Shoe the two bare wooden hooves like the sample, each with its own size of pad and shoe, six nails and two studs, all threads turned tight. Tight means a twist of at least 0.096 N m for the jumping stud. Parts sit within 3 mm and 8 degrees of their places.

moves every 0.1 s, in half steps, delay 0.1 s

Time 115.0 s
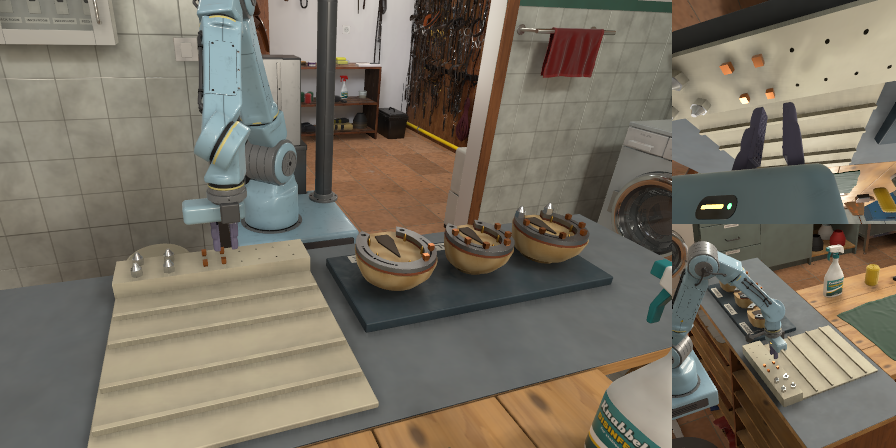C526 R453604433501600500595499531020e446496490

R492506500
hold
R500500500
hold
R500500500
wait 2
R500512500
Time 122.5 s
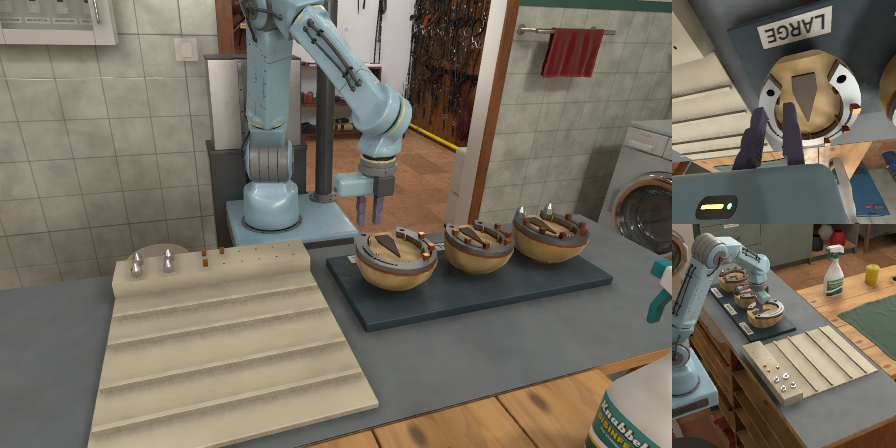C526 R515591439500600500595500531020e466496487

R400508507
R402514507
R404518507
R400520507
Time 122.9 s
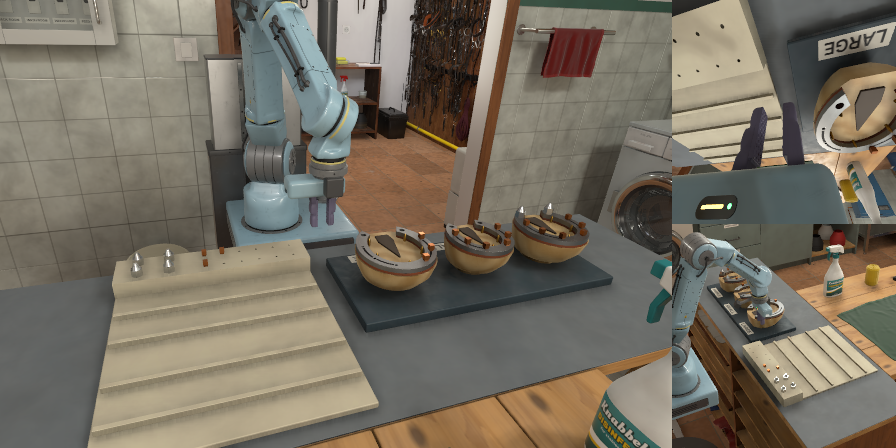C526 R493594440500600500595500531020e459493495

R402522507
R402522507
R402520507
R400520507
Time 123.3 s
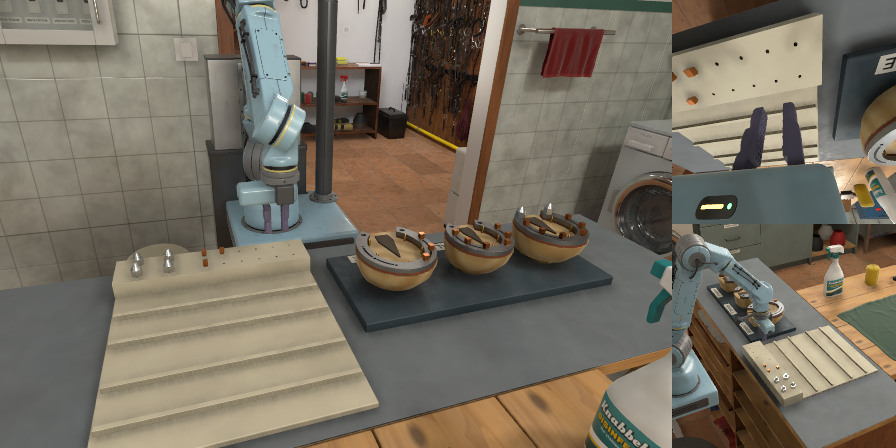C526 R471598441500600500595500531020e454492498

R404520507e466502502
R406520507
R426520506
R454520504
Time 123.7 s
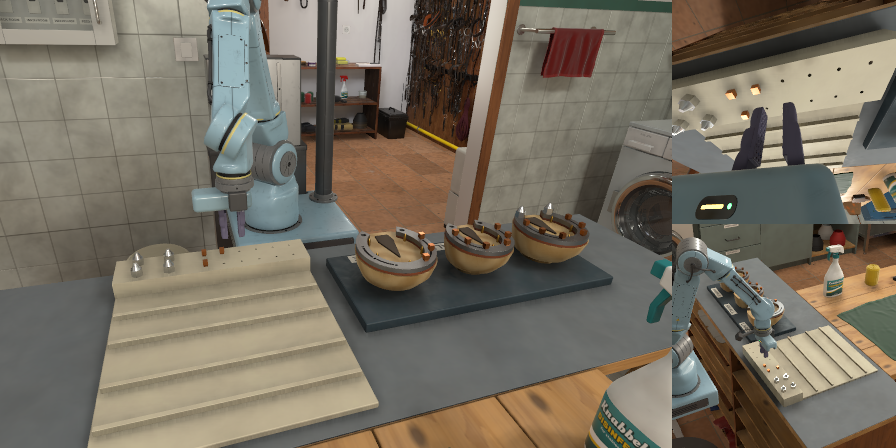C526 R452603443501600500595500531020e447493498

R480516503
R490508500
R496504500
hold
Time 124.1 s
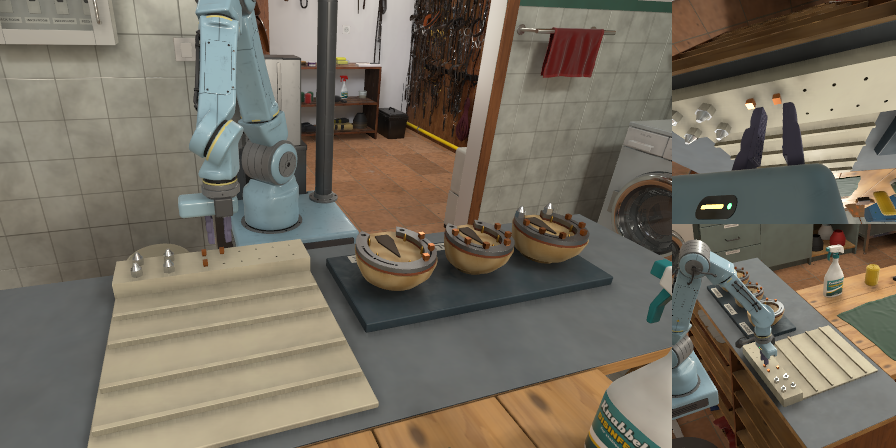C526 R449605443500600500595500531020e446493497

hold
hold
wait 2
R500512498
R500524500
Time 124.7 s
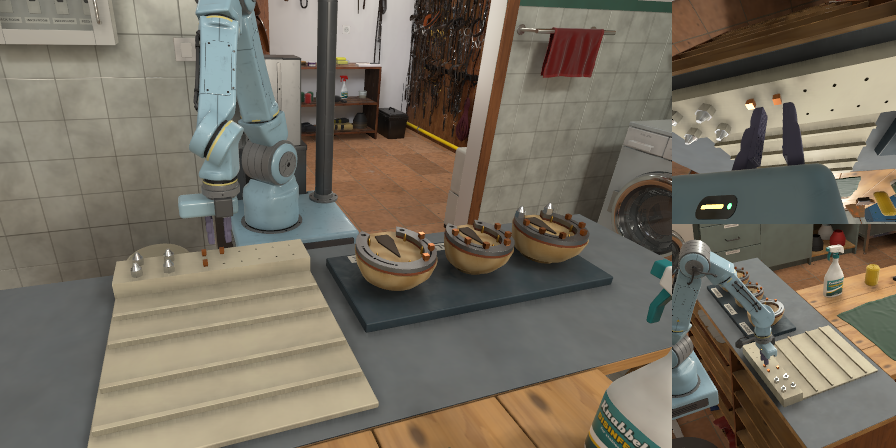C526 R449606443500600500595500531020e445494496

R500524500
R500518500500500500480
R496510498
R494502498
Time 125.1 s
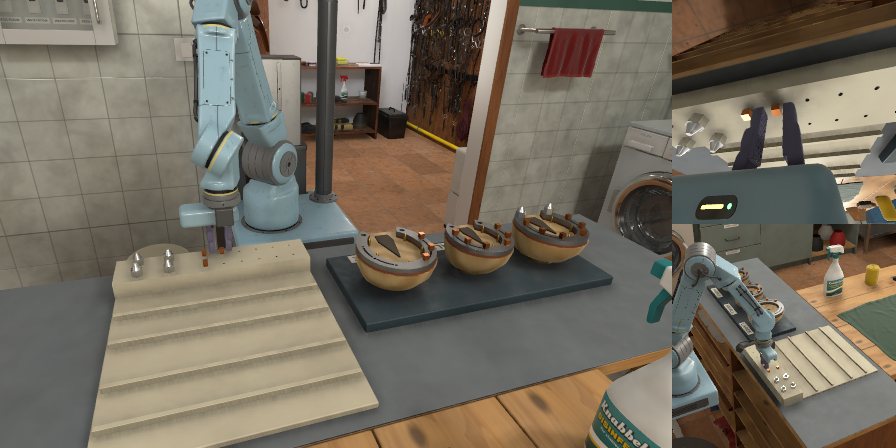C526 R448610443500600500595500531013e444495492

hold
hold
hold
R500474500
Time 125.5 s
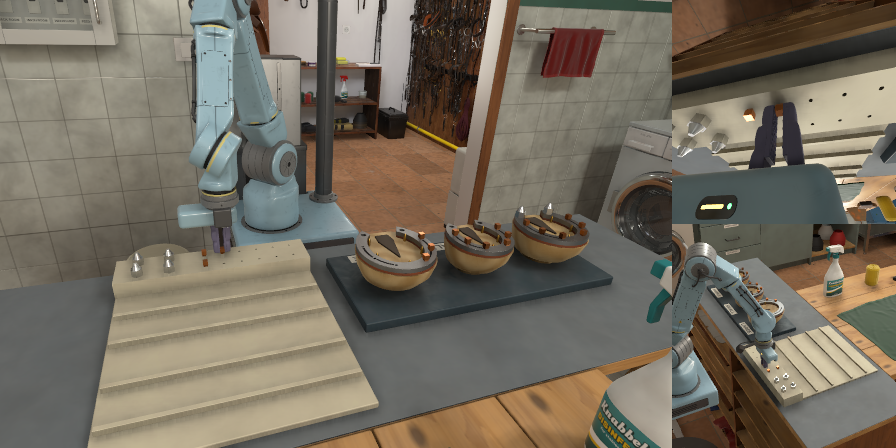C526 R448610443500600500595500531008e444495492

R502444498
R508418498
R520410491
R551430480
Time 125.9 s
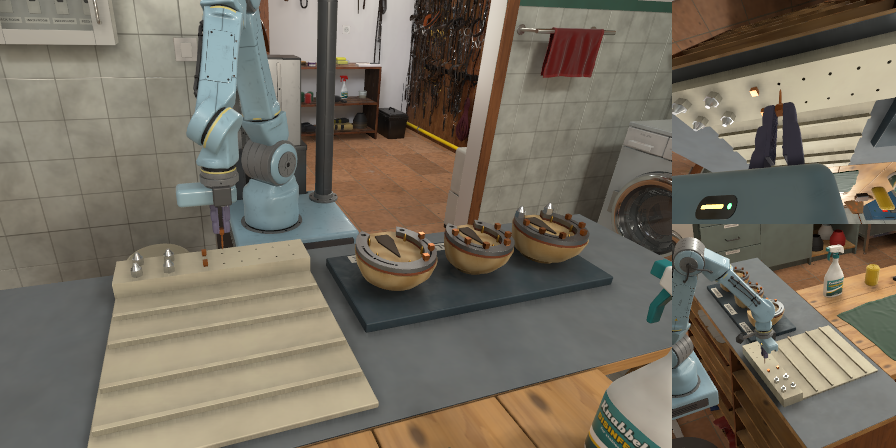C526 R450594442500600500595500531008e450491504

R583460468
R600478461
R600486463
R600488461
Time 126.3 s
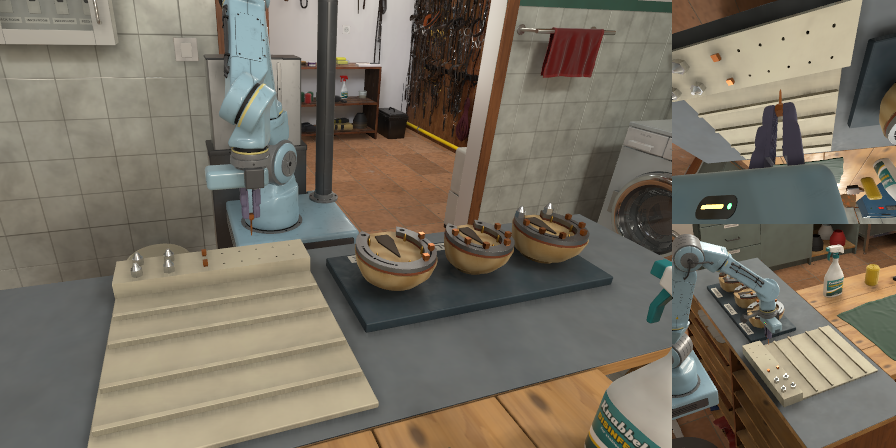C526 R470588434500600500595500531008e454492500

R600488461
R600486461e509516447
R602486461e513520443
R600486461
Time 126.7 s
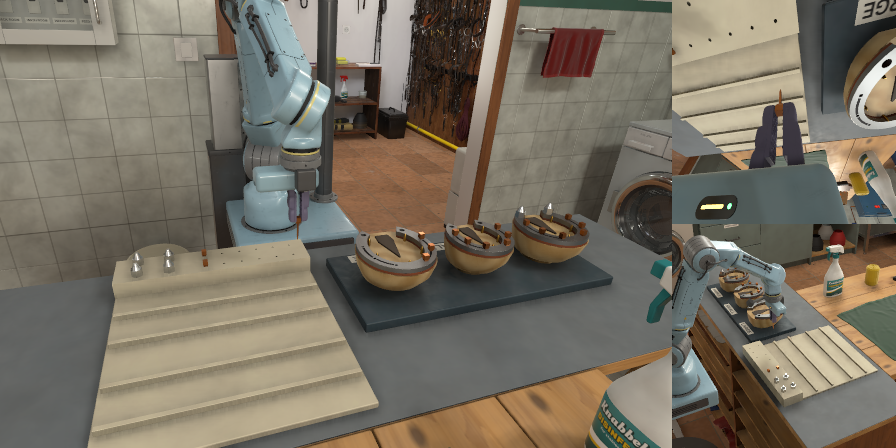C526 R492584426500600500595500531008e457495488

R600486461
R602490461
R600494463
R598496463
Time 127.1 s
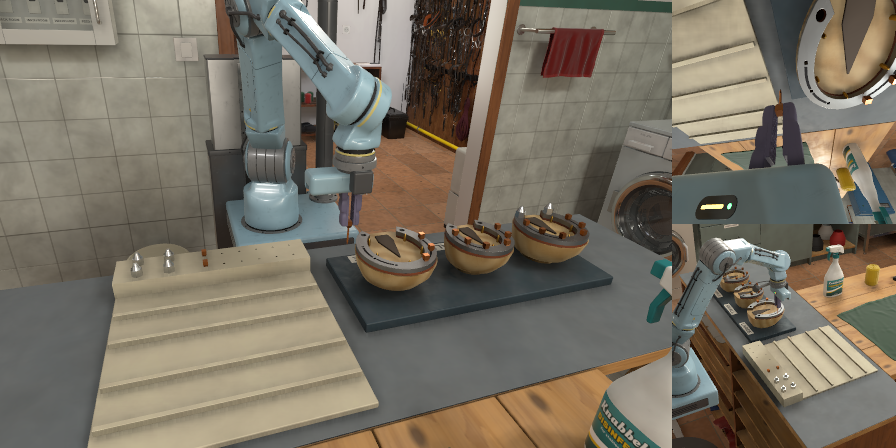C526 R515582418500600500595500532008e465502475

R588502466
R561512477
R531522488
R510518496
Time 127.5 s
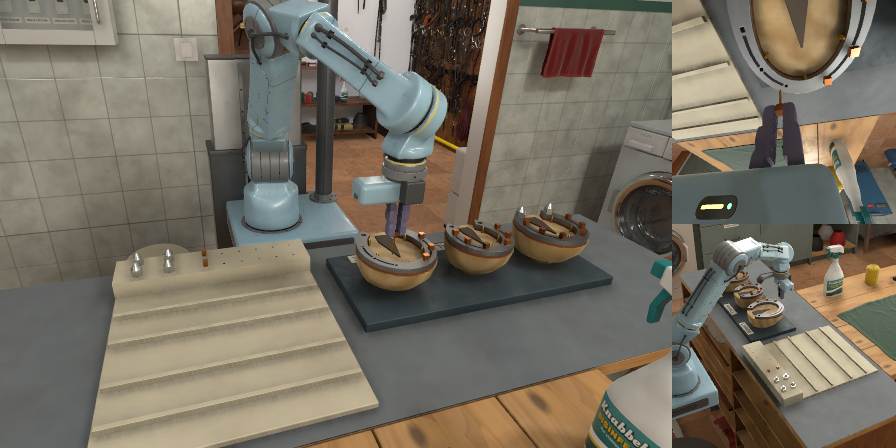C526 R529584413500600500595500532008e474508467

R504510498
hold
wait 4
R502502500
R502506502
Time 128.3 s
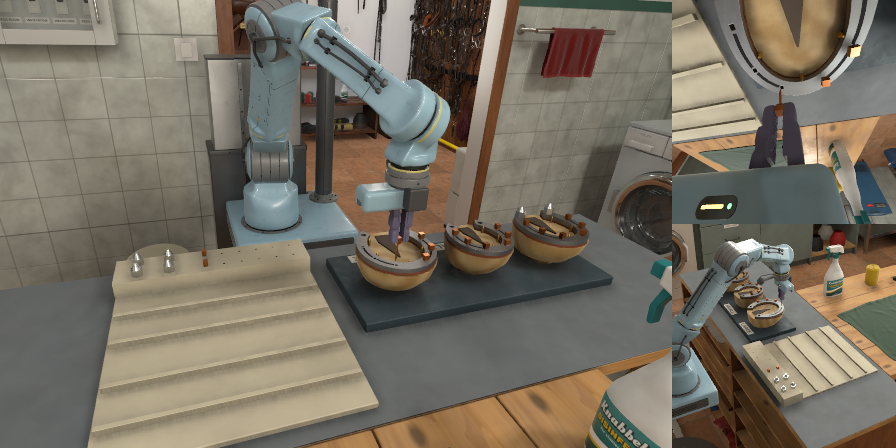C526 R529585412500600500595500532008e474509466

R502508500
R502508498
R500510496
R500514500
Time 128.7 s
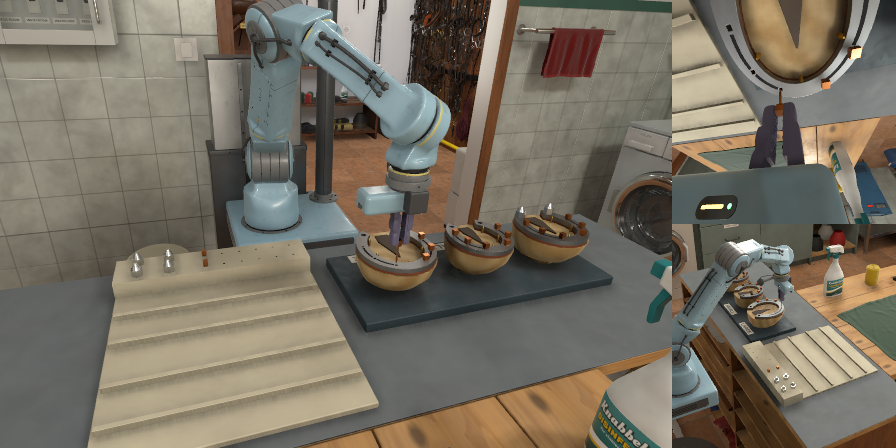C526 R530587412500600500595500532008e474510465

R500524502
R500536500
R500534500e497512484
R500524500
